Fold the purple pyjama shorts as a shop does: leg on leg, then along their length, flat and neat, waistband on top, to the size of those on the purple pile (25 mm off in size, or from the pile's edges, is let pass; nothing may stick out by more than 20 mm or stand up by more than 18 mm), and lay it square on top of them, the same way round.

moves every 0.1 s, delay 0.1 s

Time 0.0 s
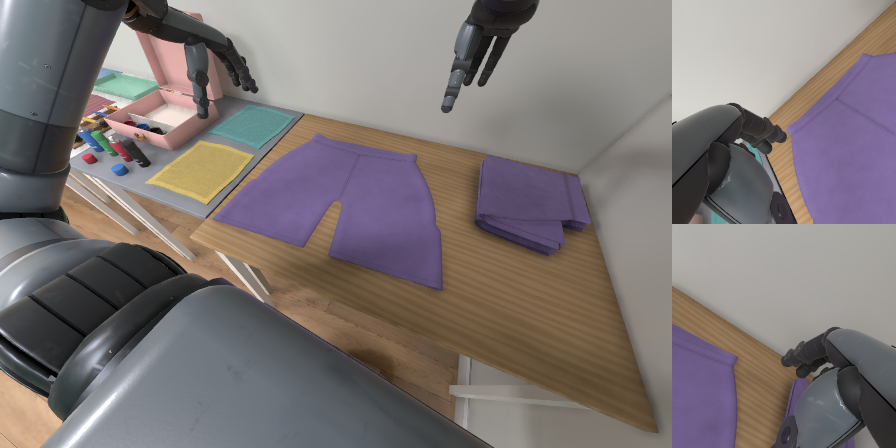C554 R550543353499600500548500588096t517487622i529606624m506607625r482607621e595515265 L447550360499600499452499412096t517513622i529394623m506393625r482393621e388562293 E529554

hold
E490497
E465489
E432479
E402469
E387465
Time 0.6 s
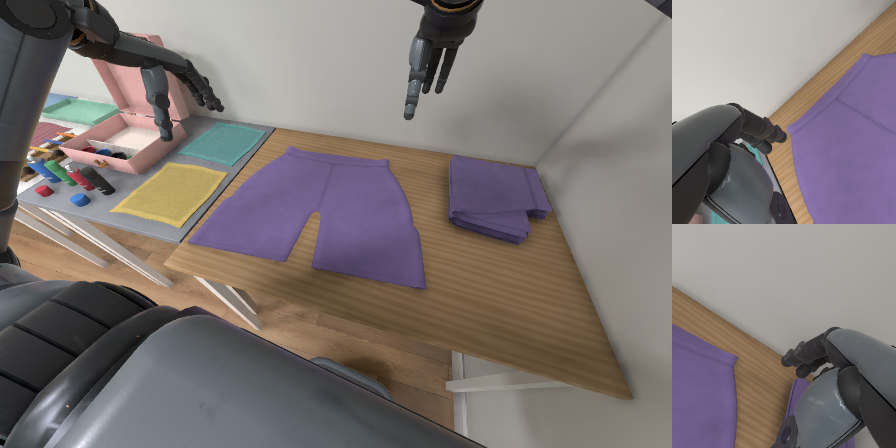C551 R528544360500600500532500595096t517487622i529606624m506607625r482607621e588516281 L425551348500600499468499405096t517513622i529394623m506393625r482393621e379563272 E519551

E389465
E409472
E443482
hold
hold
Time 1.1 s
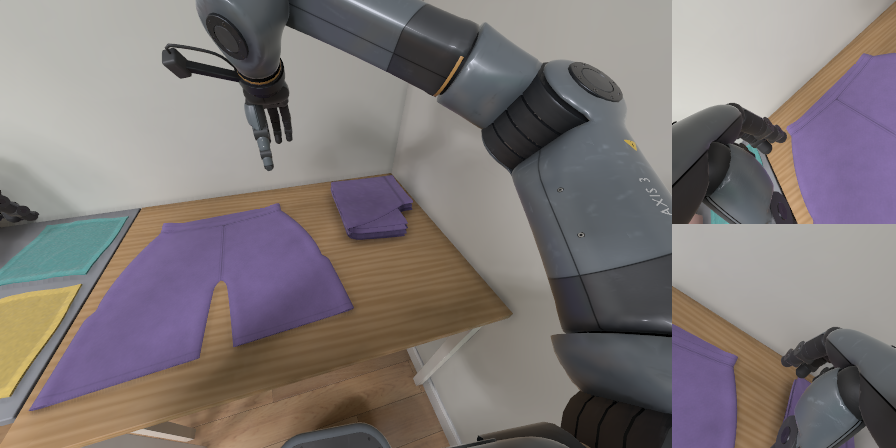C542 R464547356500600500484500599096t517487622i529606624m506607625r482607621e554519315 L379554297500600499516499401096t517513622i529394623m506393625r482393621e374566208 E491542

hold
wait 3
E502500
E514502
E538506
E569511
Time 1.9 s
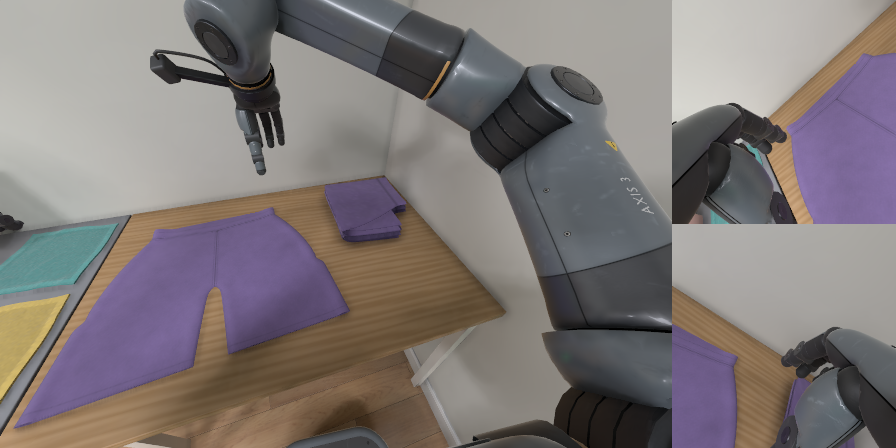C542 R463547355500600500483500599096t517487622i529606624m506607625r482607621e554520315 L379554297500600499517499401096t517513622i529394623m506393625r482393621e374566207 E491542

E599515
E625519
E645522
E655524
E657524
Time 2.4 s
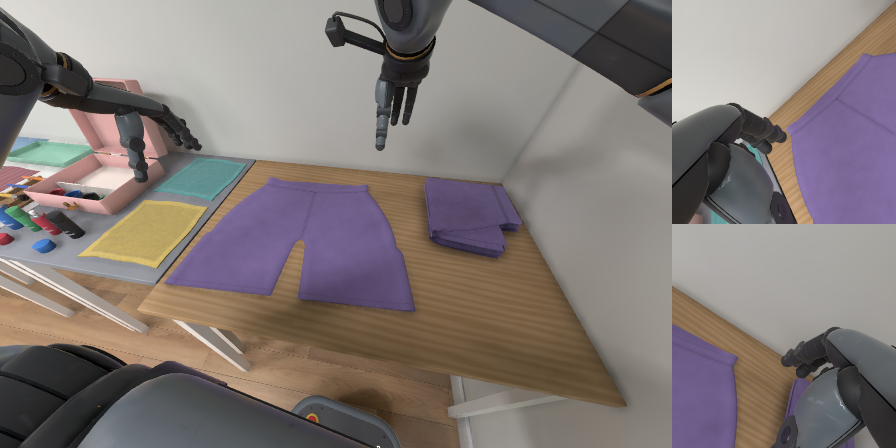C546 R533545357500600500536500593096t517487622i529606624m506607625r482607621e590518276 L430553350500600499464499407096t517513622i529394623m506393625r482393621e381564275 E522547

E650523
E633520
E609517
E578512
E545507
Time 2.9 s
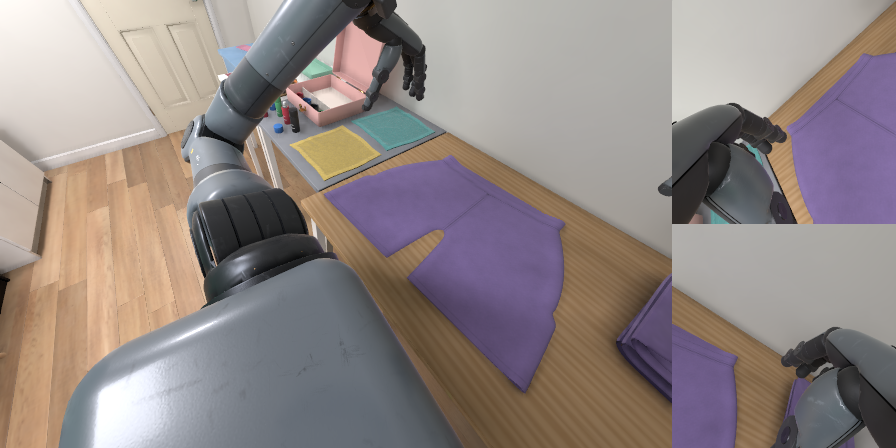C553 R612543299499600500591500541096t517487622i529606624m506607625r482607621e596516201 L534550366499600500409499459096t517513622i529394623m506393625r482393621e446562347 E566554

hold
hold
hold
hold
hold
hold
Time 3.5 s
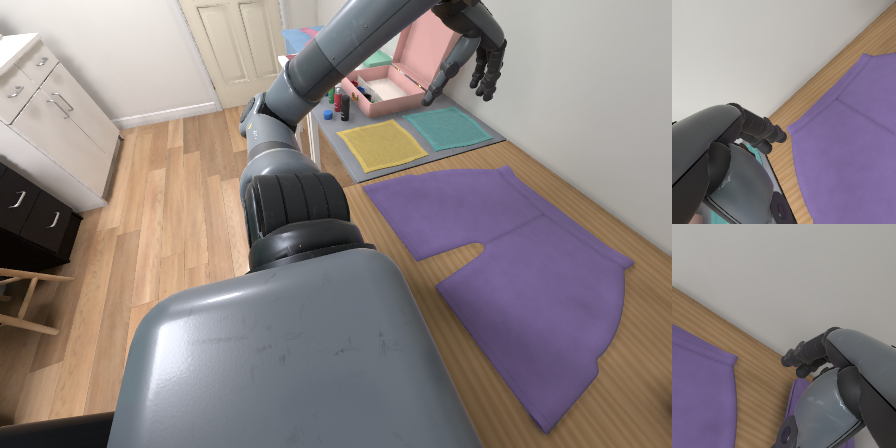C555 R621543281500600500596500527096t517487622i529606624m506607625r482607621e590515187 L555550359499600500404499473096t517513622i529394623m506393625r482393621e465562355 E575555

hold
B500500504
B500500512
B500500521
L499500501 B500500530
B500500537
R499500501 B500500543
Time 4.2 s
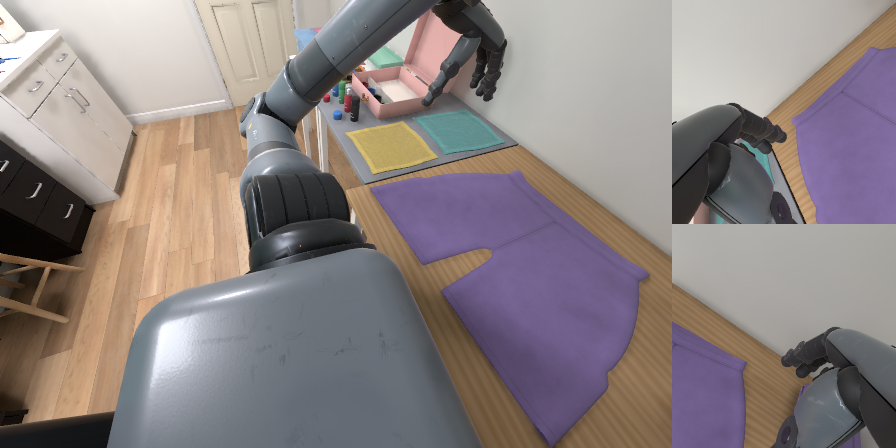C555 R621543281499600500596500527096t517487622i529606624m506607625r482607621e590515187 L554550359499600500404499473096t517513622i529394623m506393625r482393621e465562355 E575555

L499500500 B500500548
B500500555
R499499501 L499500500 B500500561
B500500566
B500500570
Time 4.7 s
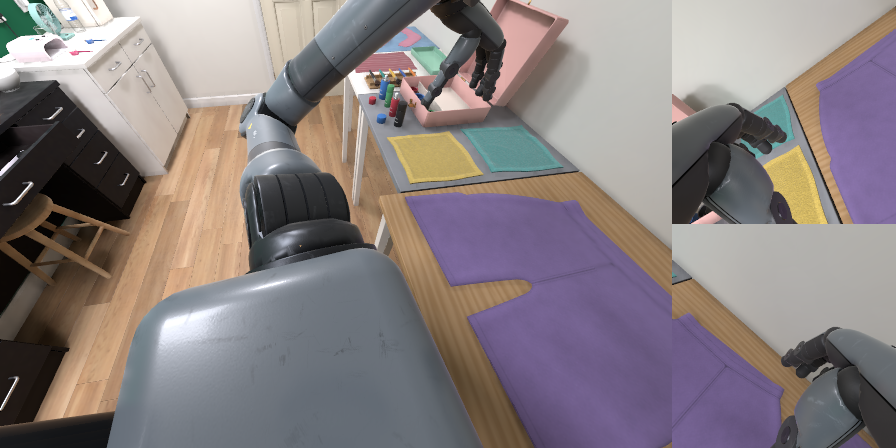C555 R621543281499600500596501527096t517487622i529606624m506607625r482607621e590515187 L554550359499600500404499473096t517513622i529394623m506393625r482393621e465562355 E575555

L499499500 B500500574
L499499500 B500500578
B500500581
L499500500 B500500583
B500500584
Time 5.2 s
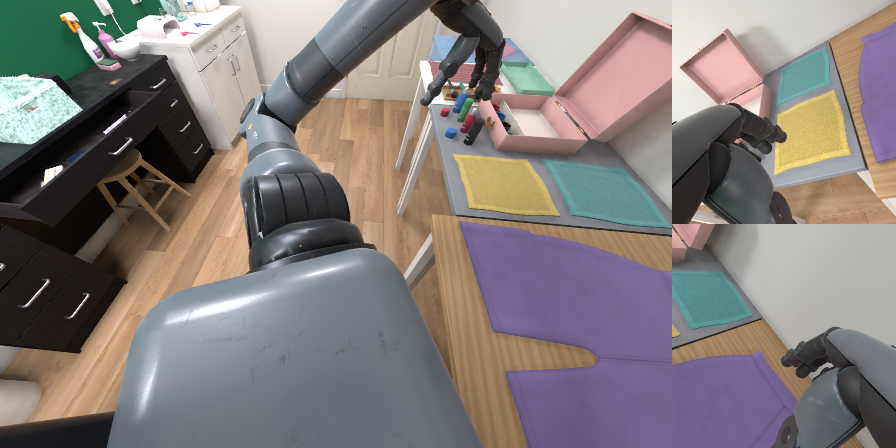C555 R621543281499600500596501527096t517487622i529606624m506607625r482607621e590515187 L554550359499600500404499473096t517513622i529394623m506393625r482393621e465562355 E575555

R499500500 B500500584
B500500584
B500500581
B500500580
B500500577
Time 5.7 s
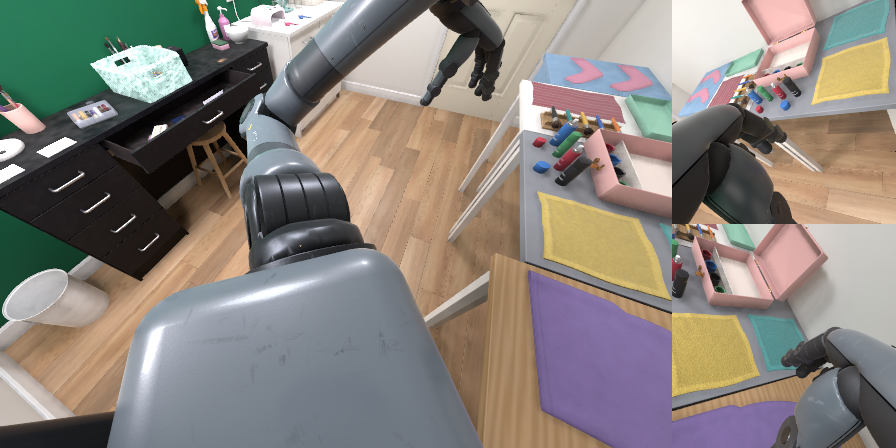C555 R621543281499600500596501527096t517487622i529606624m506607625r482607621e590515187 L554550359499600500404499473096t517513622i529394623m506393625r482393621e465562354 E575555

B500500573
B500500570
B500500564
R501500499 B500500559
B500500553
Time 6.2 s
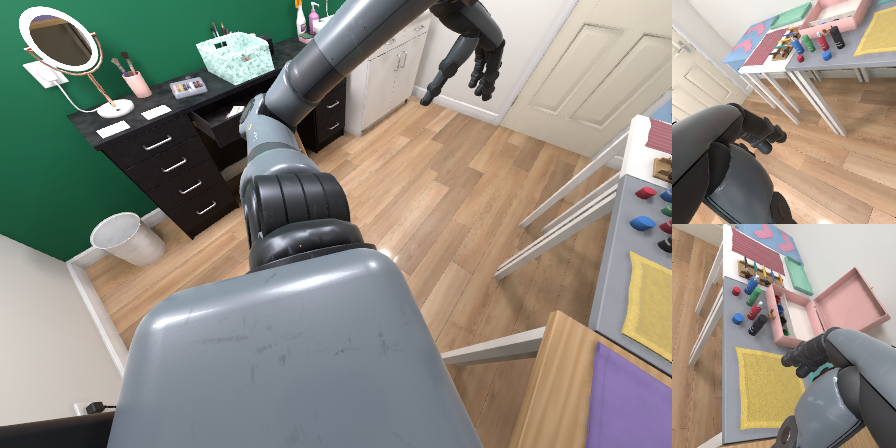C555 R621543281499600500596500527096t517487622i529606624m506607625r482607621e590515187 L554550359499600500404499473096t517513622i529394623m506393625r482393621e465562354 E575555

L501500499 B500500546
B500500540
R500500498 B500500532
B500500525
L501499499 B500500517
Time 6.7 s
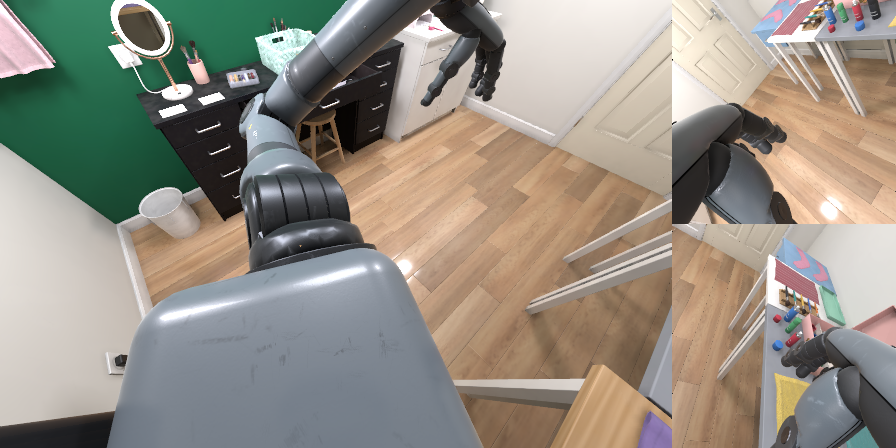C555 R621543281500600500596500527096t517487622i529606624m506607625r482607621e590515187 L554550359499600500404499473096t517513622i529394623m506393625r482393621e465562354 E575555

R501500499 B500500509
L501500499 B503500502
B511500500
B524500500
B537500500
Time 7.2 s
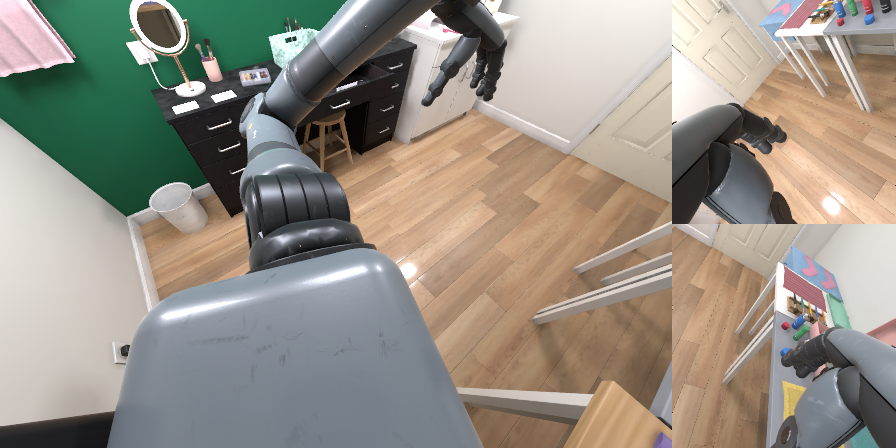C555 R622542281500600500596500527096t517487622i529606624m506607625r482607621e591515187 L555550359499600500404500473096t517513622i529394623m506393625r482393621e466562355 E575555

B548500499
R504502501 B556500499
B561500500
B562500500
B561500500
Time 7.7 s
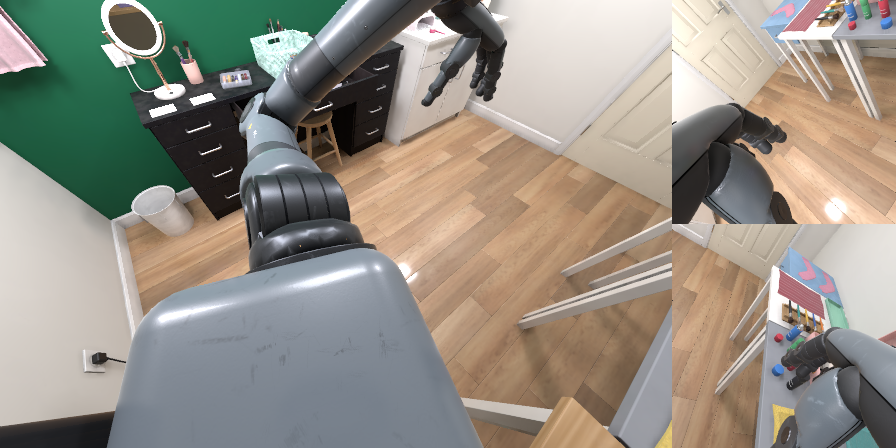C555 R621543281500600500596500527096t517487622i529606624m506607625r482607621e590515187 L555550359499600500404499473096t517513622i529394623m506393625r482393621e465562355 E575555

B554500500
B546500500
B535500500
B524500500
hold
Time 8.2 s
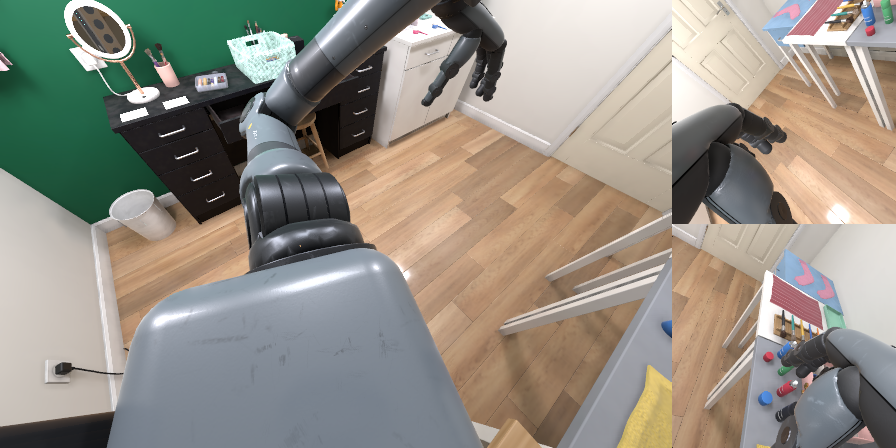C555 R621543281499600500596501527096t517487622i529606623m506607625r482607621e589515187 L554550359499600500404499473096t517513622i529394623m506393625r482393621e464562354 E575555

B502500498
B499500492
B499500483
B500500475
R503501498 L503500499 B501500468
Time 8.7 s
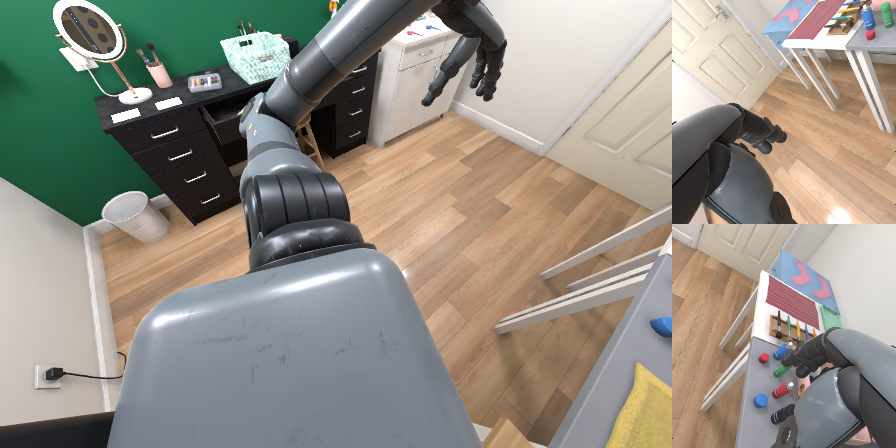C555 R622542281500600500596500527096t517487622i529606623m506607625r482607621e591515187 L555550359499600500404499473096t517513622i529394623m506393625r482393621e466562354 E575555

B500500462
B500500457
L499499499 B500500451
B500500446
R501501499 B500500441
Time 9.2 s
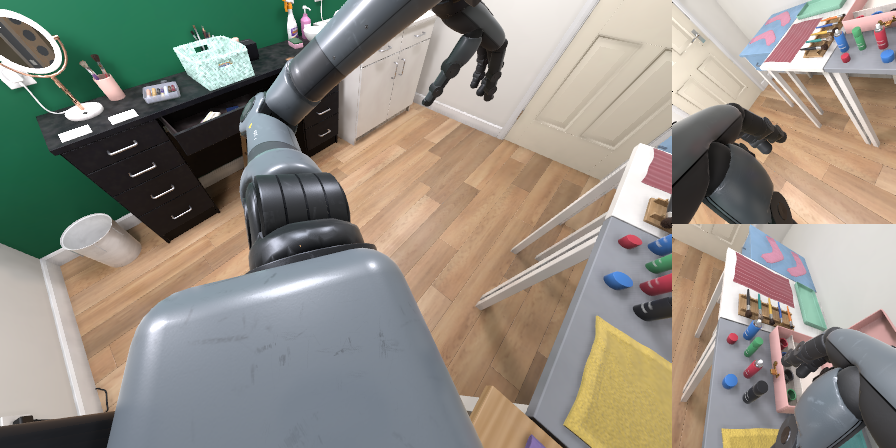C555 R622543281500600500596500527096t517487622i529606623m506607625r482607621e591515187 L555550359499600500404499473096t517513622i529394623m506393625r482393621e466562355 E575555

L501500499 B500500436
B500500430
R500499499 B500500426
B500500423
B500500420
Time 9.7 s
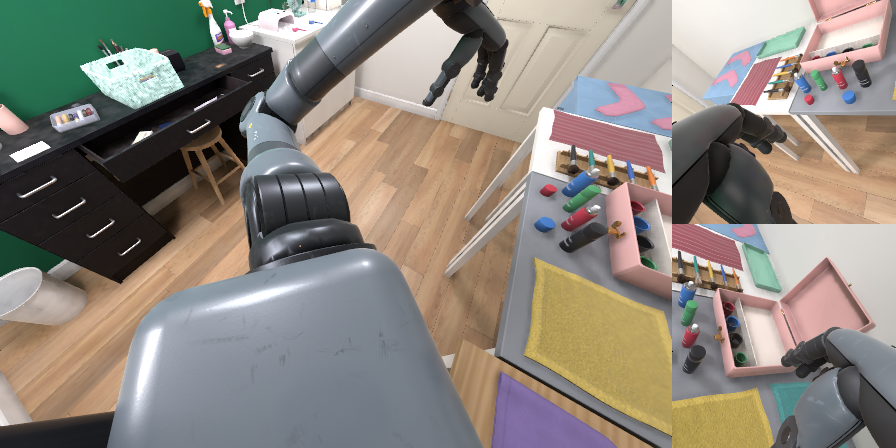C555 R622543280499600500596500527096t517487622i529606623m506607625r482607621e590515186 L555550359499600500404499473096t517513622i529394623m506393625r482393621e465561355 E575555

R500500499 B500500419
B500500416
B500500415
B500500415
B500500415
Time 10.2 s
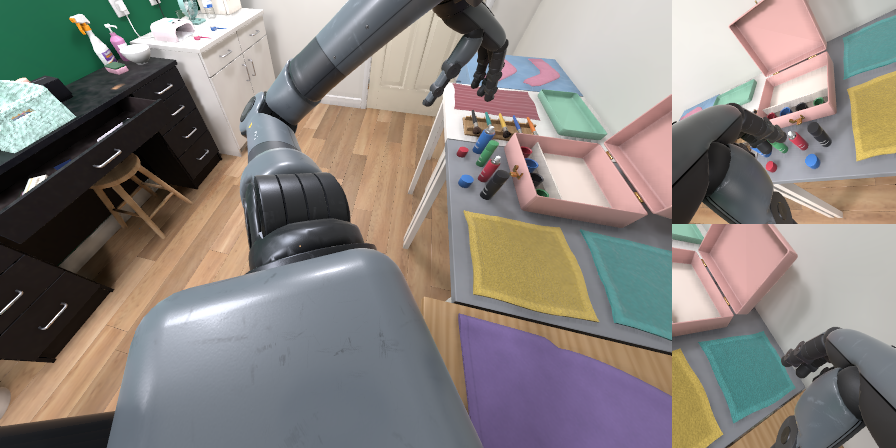C555 R622543280499600500596500527096t517487622i529606623m506607625r482607621e590515186 L555550359499600500404499473096t517513622i529394623m506393625r482393621e465561355 E575555

B500500415
B500500417
B500500420
B500500422
B500500425
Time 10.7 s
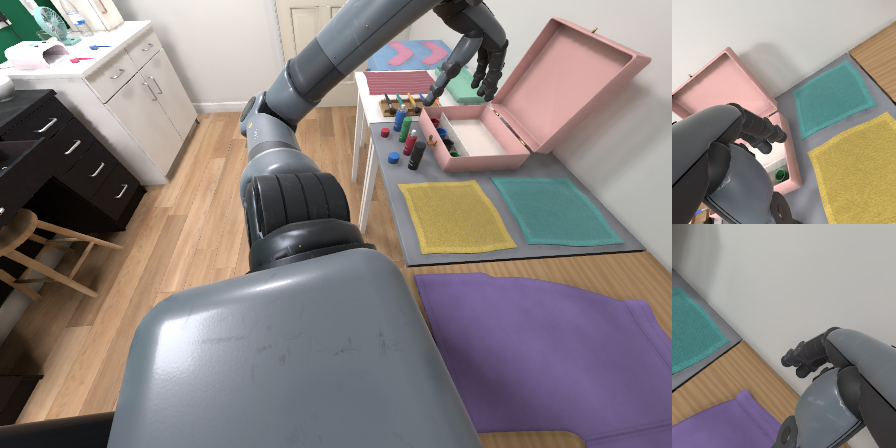C555 R622543280499600500596501527096t517487622i529606623m506607625r482607621e590515186 L555550359499600500404499473096t517513622i529394623m506393625r482393621e465561355 E575555

B500500428
B500500432
B500500437
B500500443
B500500449
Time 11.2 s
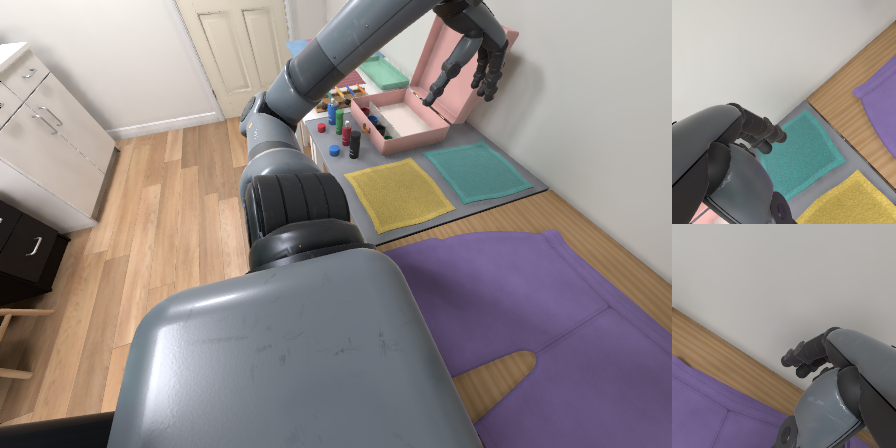C555 R622543280499600500596501527096t517487622i529606623m506607625r482607621e590515186 L555550359499600500404499473096t517513622i529394623m506393625r482393621e465561355 E575555

R499499501 B500500454
L499500500 B500500460
B500500467
R499500501 L499500501 B500500473
B500500480
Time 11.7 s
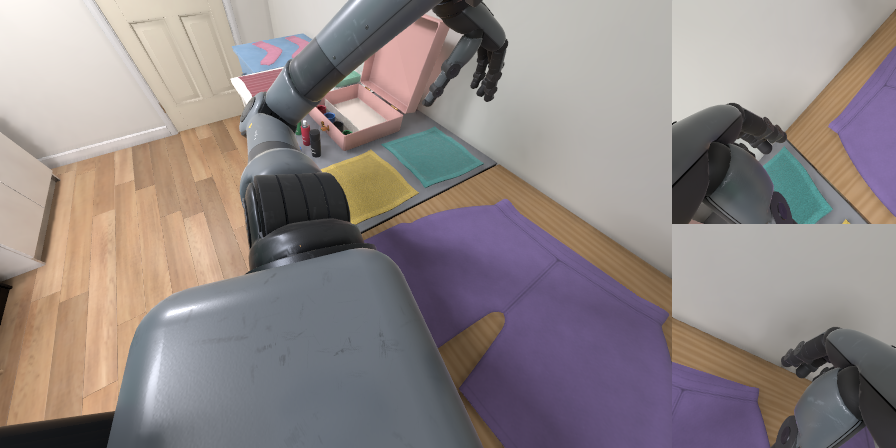C555 R622543281499600500596500527096t517487622i529606623m506607625r482607621e590515187 L555550359499600500404499473096t517513622i529394623m506393625r482393621e465562355 E575555

B500500486
L499500500
L499500500
R499500501
hold
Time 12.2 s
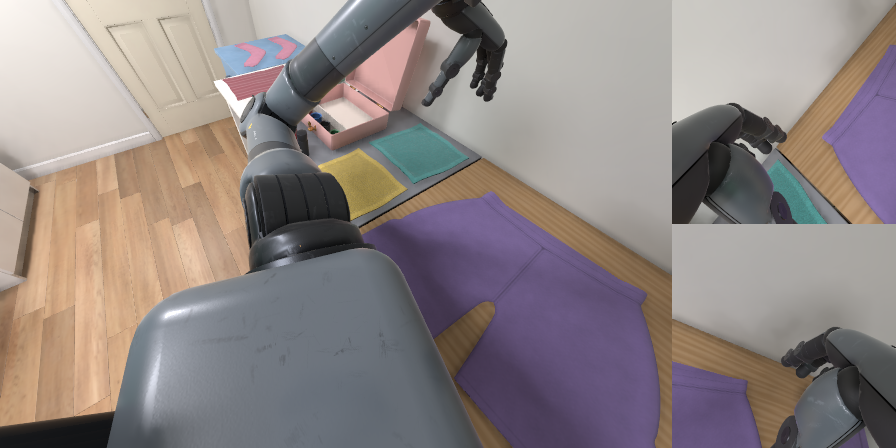C555 R622543281499600500596500527096t517487622i529606623m506607625r482607621e590515187 L555550359499600500404499473096t517513622i529394623m506393625r482393621e465562355 E575555

hold
hold
hold
E490500
E466498
E433497
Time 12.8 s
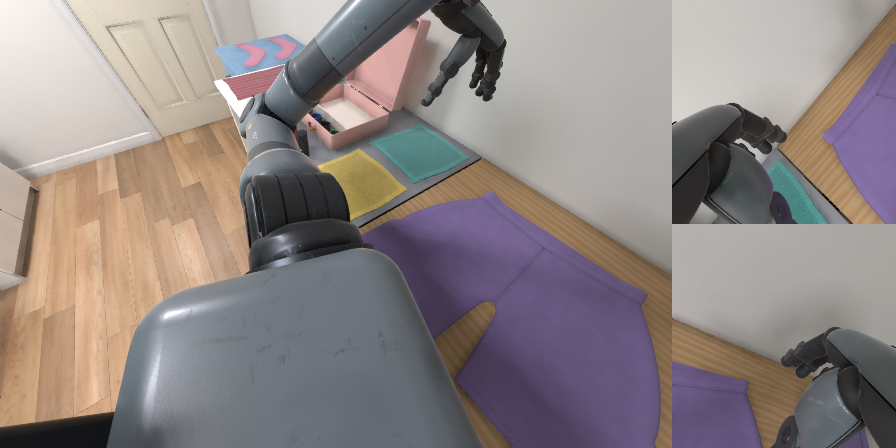C555 R621543282500600500596500527096t517487622i529606623m506607625r482607621e591515188 L554550360499600500404499473096t517513622i529394623m506393625r482393621e464562354 E575555

E400495
E375494
E362493
E361493
E373494
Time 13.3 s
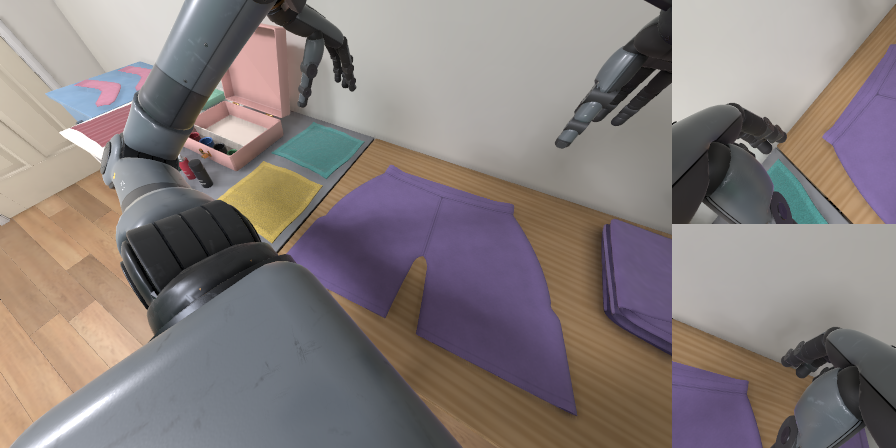C553 R580543336499600500570500572096t517487622i529606623m506607625r482607621e601516239 L483550369499600499430499428096t517513622i529394623m506393625r482393621e408562320 E545554

E398495
E432497
hold
hold
hold
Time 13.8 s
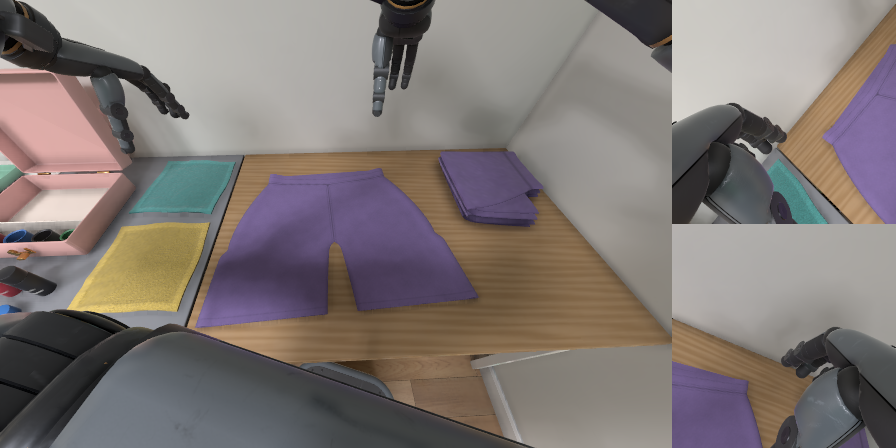C552 R518544361500600500525500597096t517487622i529606623m506607625r482607621e584516288 L417551343500600499475499403096t517513622i529394623m506393625r482393621e376563263 E515552

hold
hold
hold
L501501501500501500500m500501500r500501500
L505508509501507501500t500498501i500501501r500503500
L510516519501513501500t500490503i500506502m500503501r500505500
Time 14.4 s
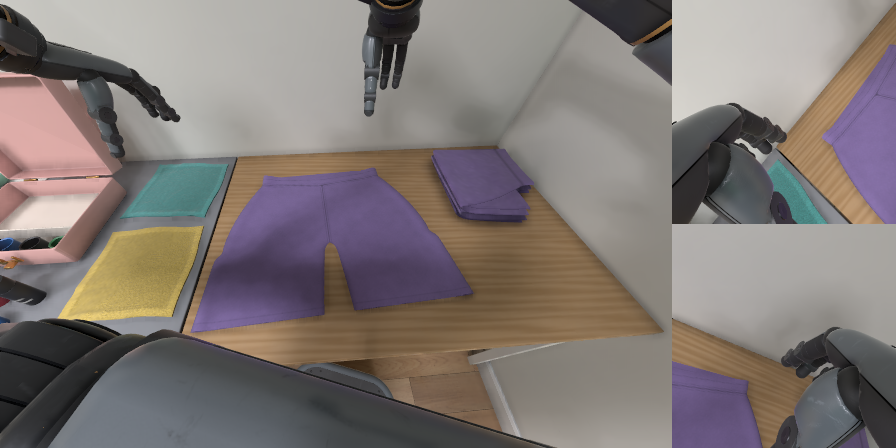C552 R516544362500600500523500597096t517487622i529606623m506607625r482607621e583516289 L416552342499600499475499403096t517513622i529394624m506393625r482394621e376563261 E514552

L512519523501515501500t500496501i500504501m500505500
L512520524502515501500t500492502i499508502m500503500r500505500
L512519523503515501500t500481503i499514502m500507500
L512519522502516501500t500496500i500503500m500503500r500504500
L512519522502516501500i500500499m500504500r500504500
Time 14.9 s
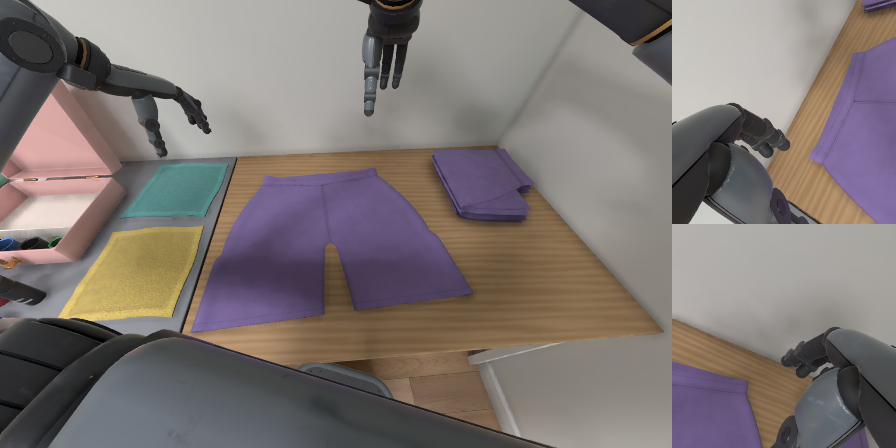C552 R516544362500600500523500597096t517487622i529606623m506607625r482607621e583516289 L422562354497600502448501414076t517497626i528408626m506400625r483401621e376561264 E514552

L513519523502516501500t500506499i501495499m500501500r500505500
L512519523502515501500t500488501i500506501m500505500r500504500
L512519523502515501500t500499499i500502499m500504500r500504500
L512519523503516501500t500502499i500501499m500504500r500504500
L512519523503516501500t500505498i500501499m500505500r500505500
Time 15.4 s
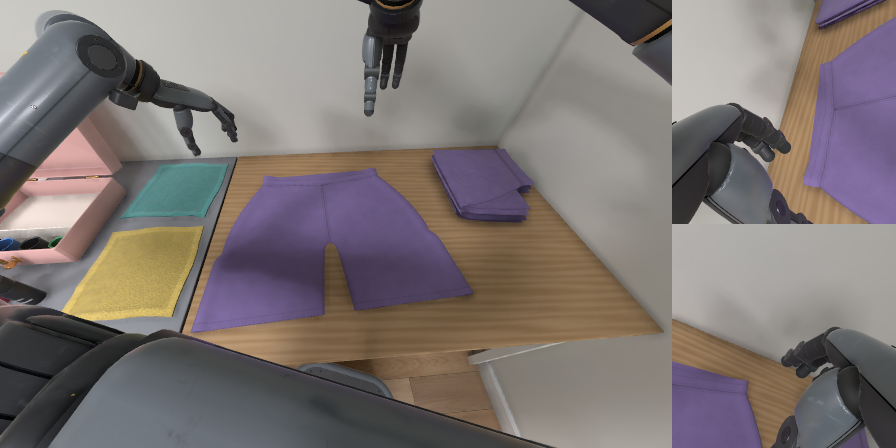C552 R516544362500600500523500597096t517487622i529606623m506607625r482607621e583516289 L428573367496600506425501434071t517495625i528408625m506405625r483407621e378556272 E514552

L512519523502516501500t500500499i500504500r500505500
L512519523502516501500t500495500m500505500r500505500
L512519523502515501500i500504500m500505500r500504500
L511519523502515501500t500495500i500504500m500505500r500505500
L512519523502515501500i500504500m500505500r500504500
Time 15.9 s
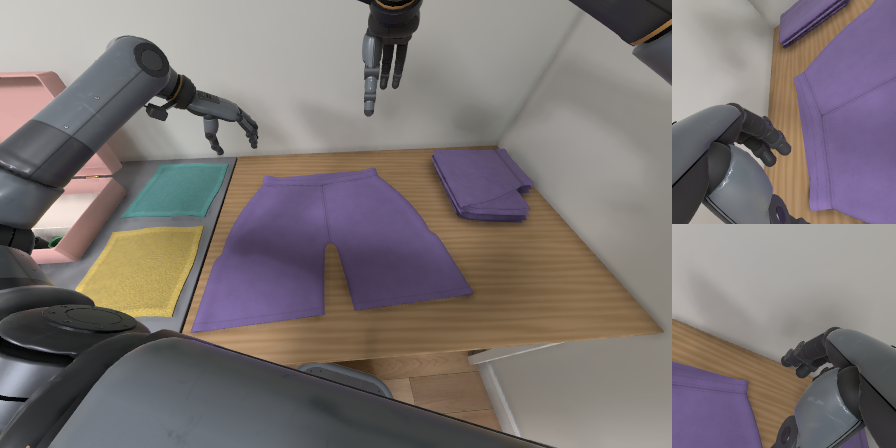C552 R516544362500600500523500597096t517487622i529606623m506607625r482607621e583516289 L435584379497599510409501459065t517495624i527412625m506413625r484414621e384558286 E514552

L512519522502515501500t500495500i500504500m500505500r500505500
L512519522502516501500i500504500m500505500r500504500
L512520521502515501500t500496500i500504500m500505500
L510524516502509501500t500497500i500504500
L508528510t500496500i500503500
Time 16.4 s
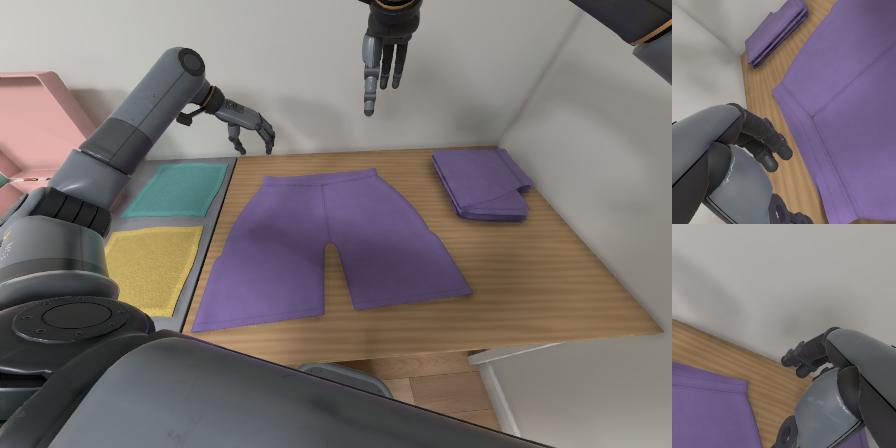C552 R516544362500600500523500597096t517487622i529606623m506607625r482607621e583516289 L442595391498599513401500486053t517489624i527418625m506420625r484420621e396565301 E514552

L507530507t500494499i500504499m500502499
L507530506t500499500i500501500m500500499
L507530506t499500500m500499500
L507528506t500501500
L505517504
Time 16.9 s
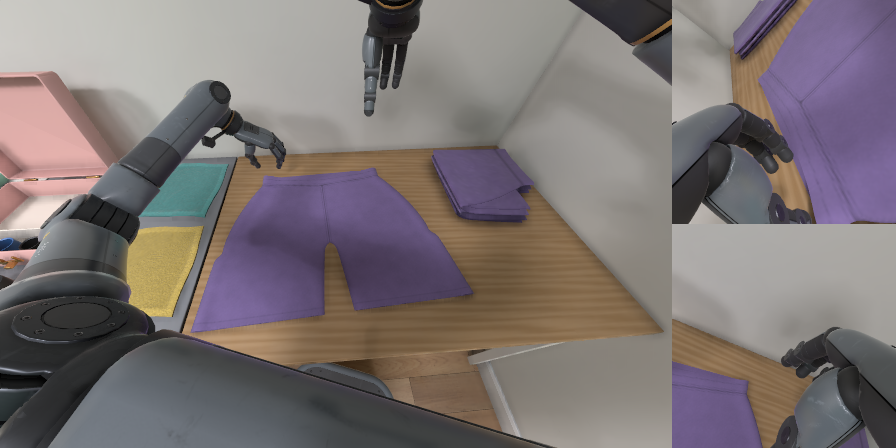C552 R516544362500600500523500597096t517487622i529606623m506607625r482607621e583516289 L446611395498599514401500487048t517485624i526421625m506421624r484420621e401571304 E514552

hold
hold
hold
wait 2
R499500500
R496503499500500502500
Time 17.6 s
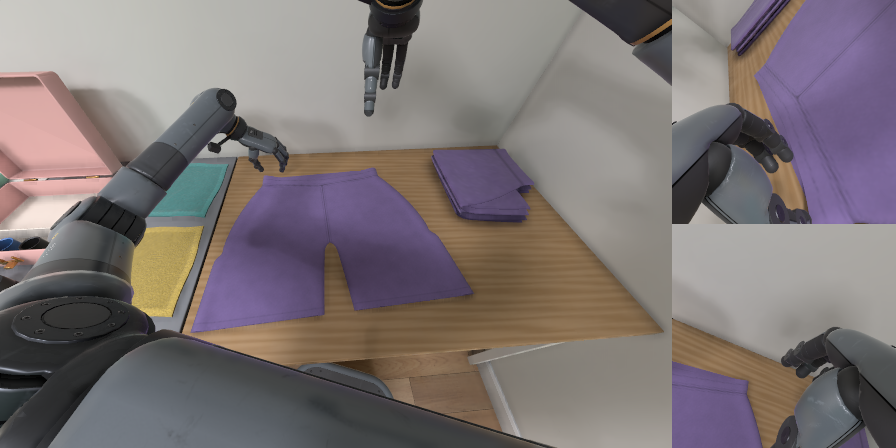C552 R516544362500600500523500597096t517487622i529606623m506607625r482607621e583516289 L446614396498599514401500487048t517485623i526421625m506421625r484420621e403573304 E514552

R490507498499499505500
R482512497498498508500e499506503
R475517496496498512500e498507504
R468521494495498516500e499511505
R461523490493499520500e499515506
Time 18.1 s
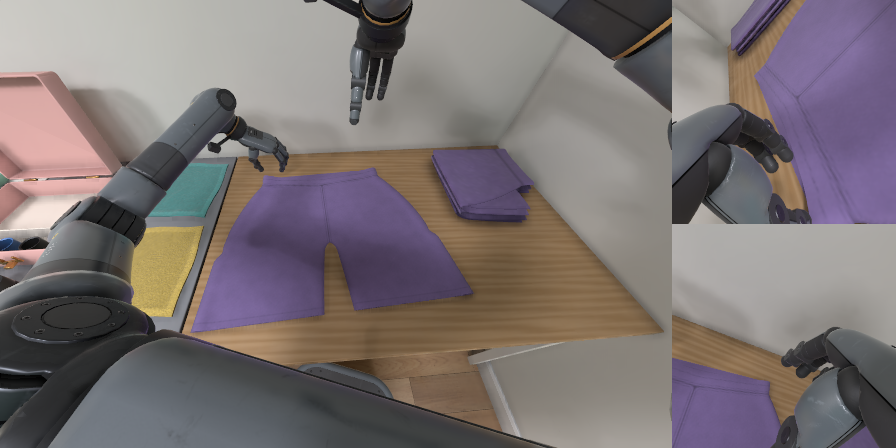C552 R508549360488599496521506598096t517487622i529606623m506607625r482607621e583519290 L446614396498599514401500487048t517485623i526421625m506421625r484420621e403573304 E514552

R455524485491500523500e499517506 L500500500
R449524481488501527500e498520507
R445520478485503531500e498523507
R443515475481506534500e497525507
R442510472476508537500e496529507
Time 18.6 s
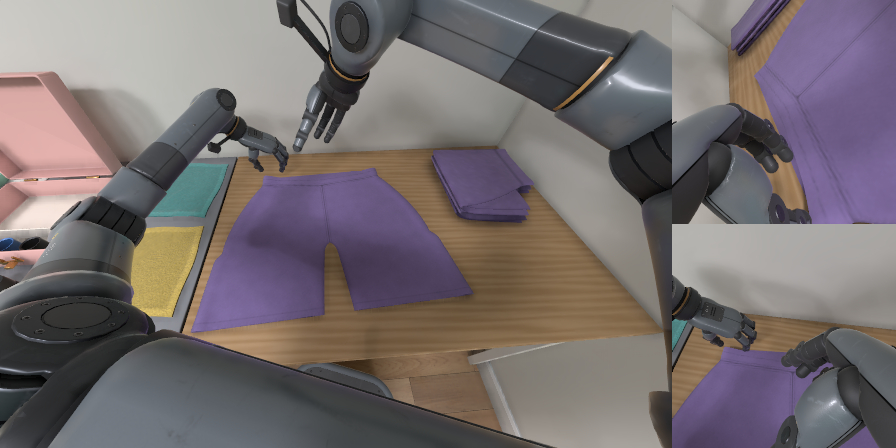C552 R481560351445581478513534593096t517487622i529606623m506607625r482607621e581528294 L446614396498599514401500487048t517485623i526421625m506421625r484420621e403573304 E514552

R445503472471511538500e496531506
R449497475466514539500e494534505
R455492482461518539500e494535504
R462489490455521539500e495537501
R471491499450523539500e493539500
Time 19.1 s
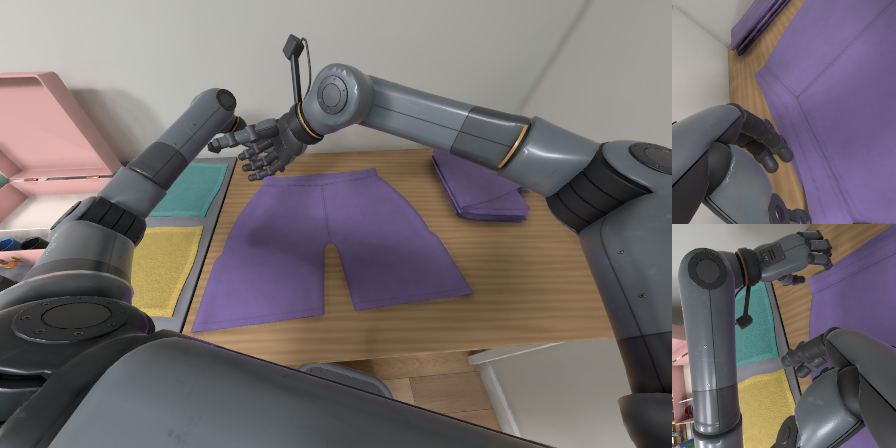C552 R450559337405509471490581557096t517487622i529606623m506607625r482607621e578545297 L446614396498599514401500487048t517485623i526421625m506421625r484420621e403573304 E514552

R480497509446524536500e494540497
R488508518441526534500e490541496
R496522523439527531500e491540493
R501539523436528529500e489539491
R503551519433529526500e487537490
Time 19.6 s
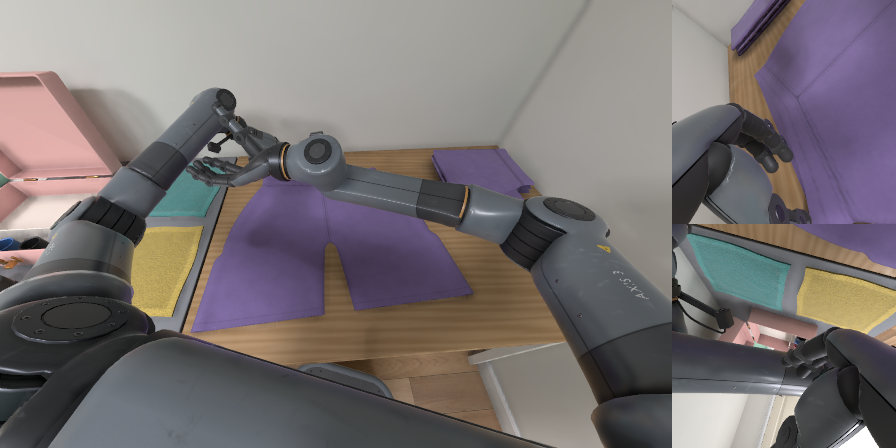C552 R441559346424453545441578480096t517487622i529606623m506607625r482607621e573566296 L446614396498599514401500487048t517485623i526421625m506421625r484420621e403573304 E514552

R501555509434526522500e486527493
R495549497440520516500e485512498
R488531487450514511500
R482515480459509507500
R480508475463505504500
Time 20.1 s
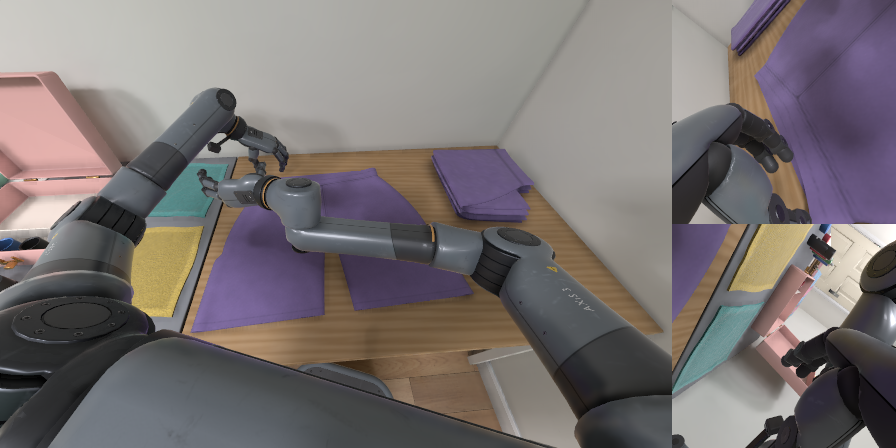C552 R441586350464520591408510461096t517487622i529606623m506607625r482607621e565576293 L446614396498599514401500487048t517485623i526421625m506421625r484420621e403573304 E514552

R480506470465503502500
R482507466468503500500e485477509
R483509461469503498500e483477508
R487510459470503496500e485479506
R490510457472502494500e487482504
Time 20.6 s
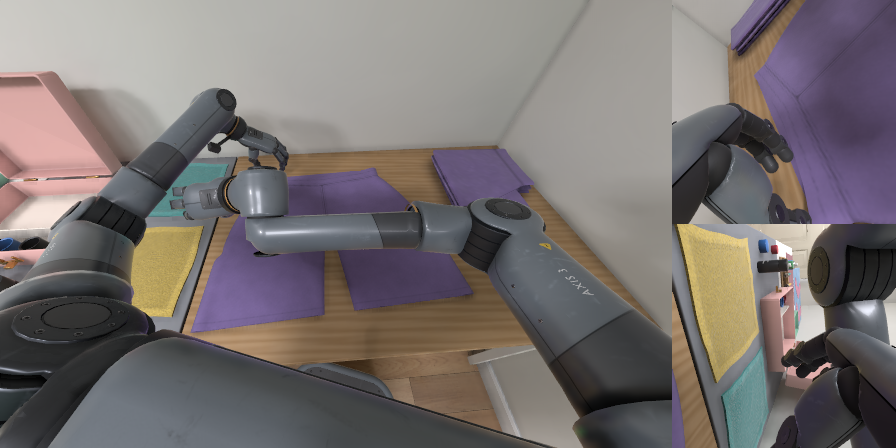C552 R431592332470571564405485472096t517487622i529606623m506607625r482607621e556565298 L446614396498599514401500487048t517485623i526421625m506421625r484420621e403573304 E514552

R493509457475502493500e487484503
R496509458478502492500e487483503
R499509461480502491500e489485502
R500508463482501492500e491487501
R501506466484501492500e490486501
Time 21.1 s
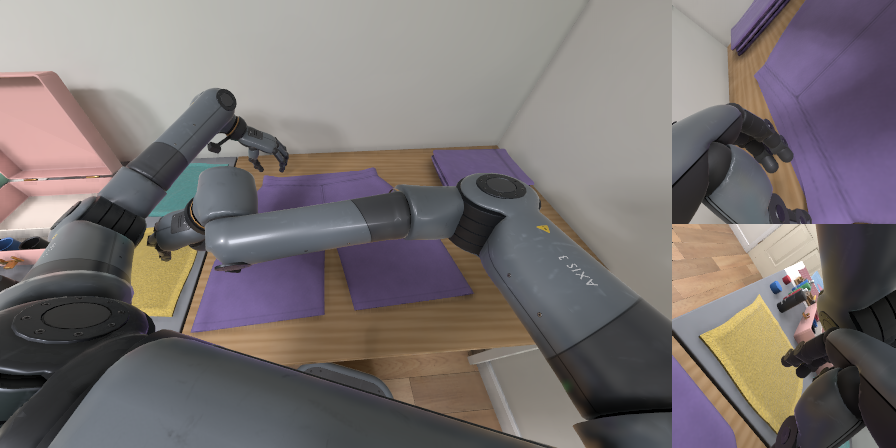C552 R429598308484595526402489483096t517487622i529606623m506607625r482607621e549556300 L446614396498599514401500487048t517485623i526421625m506421625r484420621e403573304 E514552

R503505471487502492500e491488501
R503504476489501493500e494493500 Le499497501
R503503481491501495500e495494500
R503501486494501496500
R502501491497500497500
